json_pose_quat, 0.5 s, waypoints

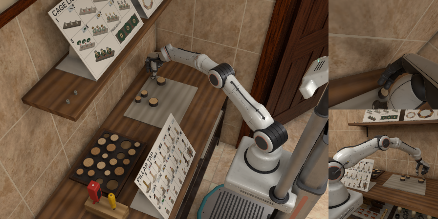R 859 -372 87, 13 11 -99, 71 -71 1, 41, tips 22 35 176, 34 98 178, 9 97 178, -14 57 94, -30 55 85. Base. Camera 87 1050 1523, 29 -61 -74, -90 -44 1
{"arm": {"position": [0.859, -0.372, 0.087], "rotation": [0.026, -0.921, -0.381, -0.078], "gripper": 0.041, "thumb": [0.022, 0.035, 0.176], "index": [0.034, 0.098, 0.178], "middle": [0.009, 0.097, 0.178], "ring": [-0.014, 0.057, 0.094], "little": [-0.030, 0.055, 0.085]}, "base": [0.000, 0.000, 0.000]}

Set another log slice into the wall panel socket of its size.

{"arm": {"position": [0.868, -0.416, 0.065], "rotation": [0.013, -0.949, -0.303, -0.083], "middle": [0.009, 0.098, 0.178], "ring": [-0.014, 0.057, 0.093], "little": [-0.030, 0.056, 0.084]}}
